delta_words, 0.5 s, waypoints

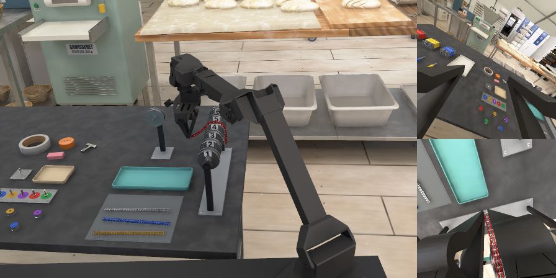R -90 573 1024, 0 100 1, 14 -1 99, 6. L -774 402 776, 6 21 97, 97 -25 -1, 66. Camera 1525, -3 50 86, 100 7 0

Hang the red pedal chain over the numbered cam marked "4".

R right 0 tipaway 0 open 20 L right 0 tipaway 0
